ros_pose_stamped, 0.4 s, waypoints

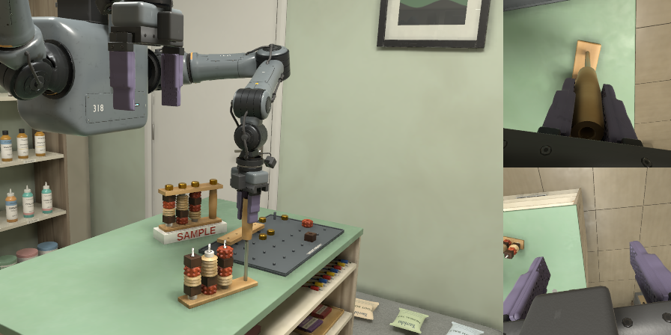R 511 -428 515, 0 0 -100, 0 -100 0, 94. L 417 102 189, 0 0 -100, 91 -41 0, 29. Base. Camera 926 -977 563, -41 89 -20, 90 43 4
right_pose: {position: {x: 0.5106, y: -0.4282, z: 0.5150}, orientation: {x: 1.000, y: 0.000, z: 0.000, w: 0.000}}
right_gripper: {position: 0.0940}
left_pose: {position: {x: 0.4172, y: 0.1016, z: 0.1894}, orientation: {x: 0.840, y: 0.542, z: -0.002, w: 0.000}}
left_gripper: {position: 0.0289}
base: {forward: 0.0000, left: 0.0000, turn_left: 0.000}

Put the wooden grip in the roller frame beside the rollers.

left_pose: {position: {x: 0.4174, y: 0.1016, z: 0.1302}, orientation: {x: 0.841, y: 0.541, z: 0.000, w: 0.000}}
left_gripper: {position: 0.0002}
base: {forward: -0.0002, left: -0.0002, turn_left: 0.000}
